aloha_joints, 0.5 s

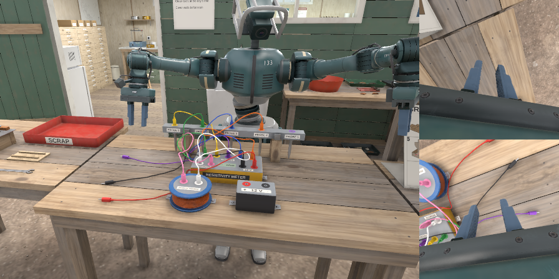R joints 116 66 -108 93 -87 83 33, 509 -400 218, 25 -3 -97, -12 -99 0, 39. L joints 111 40 -103 50 -87 97 63, 599 412 271, 9 14 -99, 82 -57 -1, 26. Torso joints 418. Base. Camera 1355 -17 539, -91 -13 -40, -15 99 0
[1.932, 0.690, -1.797, 0.865, -1.518, 1.688, 1.108, 0.23, 2.021, 1.159, -1.889, 1.626, -1.523, 1.446, 0.571, 0.35, 0.418, 0.000, 0.000, 0.000]

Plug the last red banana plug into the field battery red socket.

[1.931, 0.690, -1.797, 0.862, -1.517, 1.687, 1.106, 0.23, 1.827, 0.951, -2.031, 1.597, -2.109, 1.190, 1.486, 0.35, 0.418, 0.000, 0.000, 0.000]
